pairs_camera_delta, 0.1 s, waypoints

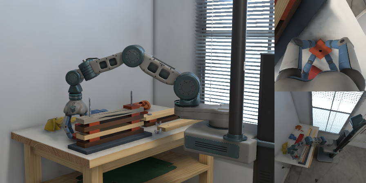R -281 194 1776, 0 99 16, -72 -11 69, 50, tips 0 -34 157, 35 0 157, 0 36 157, -35 0 157. Base. Camera 1337, 0 -99 -16

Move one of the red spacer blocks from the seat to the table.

position x=+0 y=+12 z=+2 rotation rx=+0.1 ry=-0.1 rz=+0.2 grip=-15 thumb thumb_x=+0 thumb_y=+12 thumb_z=-4 index index_x=-18 index_y=+0 index_z=-6 middle middle_x=+0 middle_y=-18 middle_z=-6 ring ring_x=+18 ring_y=+0 ring_z=-7 | base forward=+1 left=+0 turn_left=+0.0
